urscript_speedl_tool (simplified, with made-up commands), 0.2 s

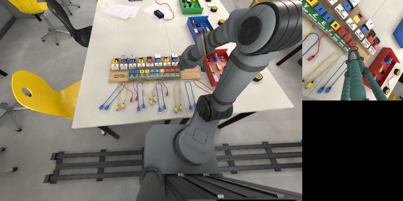R 192 581 536, -6 90 44, -6 -44 89, 15. Base. Head 0 63. Camera 700, 0 89 45, 100 0 0

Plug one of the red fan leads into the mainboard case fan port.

speedl(in_tool([-0.002, 0.028, 0.057, -0.34, 0.04, 0.04]), a=5)
rq_move(255)
set_base([0.000, 0.000, 0.00])
set_head([0.00, 0.00])
